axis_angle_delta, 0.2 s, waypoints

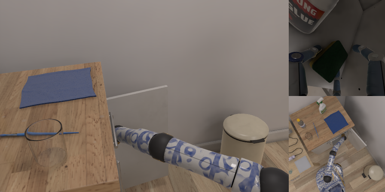R 614 -562 431, 69 -24 -68, 4 -93 37, 91, tips 0 -53 146, 46 27 147, -47 27 147. Camera 476 438 1326, -14 -85 -50, -98 20 -5

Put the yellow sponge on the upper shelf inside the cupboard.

position: 0.0 0.0 0.0; rotation: -0.74 0.55 0.39 0.2; gripper: 9.4; thumb: 0.0 -0.4 0.0; index: 0.0 0.0 0.0; middle: 0.0 0.0 0.0
